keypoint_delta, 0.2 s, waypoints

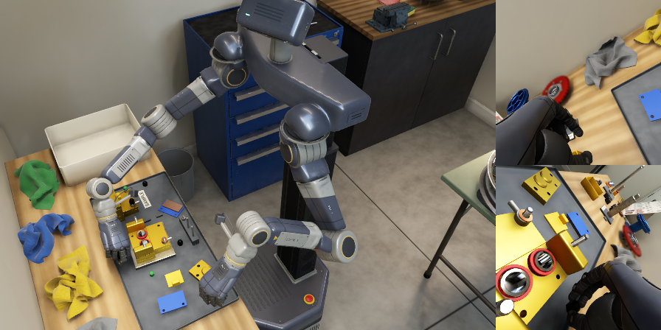R -408 1227 814, -17 98 -12, 60 0 -80, 9, tips 15 36 124, 24 61 125, 6 60 125, -10 40 61, -21 40 55. L -83 1076 594, 0 100 0, 78 0 63, 12, tips 15 -28 124, 15 -66 126, 6 -43 74, -10 -40 66, -22 -39 60. Base. Camera 1272, 0 71 71, 100 0 0

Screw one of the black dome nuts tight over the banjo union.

R503466502506500491496499507t502512496i498491497m499494497r500500498l500500499 L500500501497499496504499502t500501500i500500500m500500500r500500500l500500500 B500500500
